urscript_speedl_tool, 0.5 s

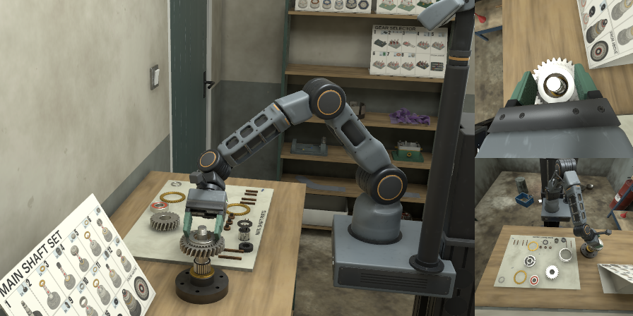R -72 626 1212, -12 62 -78, -99 0 16, 66. Base. Camera 793, 1 34 94, 100 -2 0

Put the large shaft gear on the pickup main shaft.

speedl(in_tool([-0.057, 0.000, 0.045, 0.00, 0.00, 0.00]), a=5)
rq_move(104)
set_base([0.000, 0.000, 0.000])
